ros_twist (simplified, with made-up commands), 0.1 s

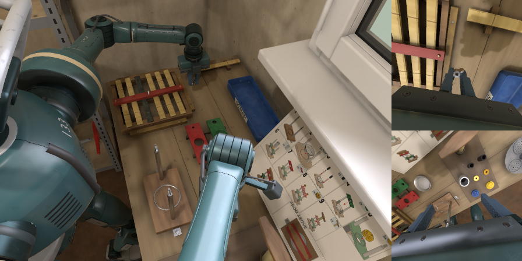R 416 -18 272, 0 0 -100, 0 -100 0, 110. L 347 571 79, 0 0 -100, 95 30 1, 16. Base. Camera 364 -245 845, 0 60 -80, 100 2 1

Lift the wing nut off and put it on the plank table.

right_twist: {linear: {x: 0.000, y: 0.000, z: 0.000}, angular: {x: 0.00, y: 0.00, z: 0.00}}
right_gripper: {position: 0.110}
left_twist: {linear: {x: 0.029, y: 0.011, z: -0.119}, angular: {x: 0.02, y: -0.03, z: -0.23}}
left_gripper: {position: 0.001}
cmd_vel: {linear: {x: 0.000, y: 0.000}, angular: {z: 0.00}}
